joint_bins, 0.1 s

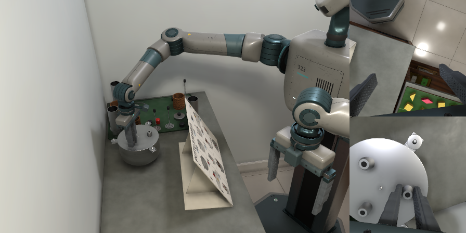R joints 95 56 -114 79 -84 71 -102, 648 -495 129, 0 0 -100, 84 55 0, 23. L joints 113 47 -94 109 -71 97 -118, 548 251 398, 0 0 -100, 0 100 0, 128. Torso joints 751. Base. Camera 1094 558 1050, -44 -69 -58, -82 57 -5

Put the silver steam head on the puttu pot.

128 129 128 131 127 128 130 0 128 128 128 128 128 128 128 255 128 128 128 128
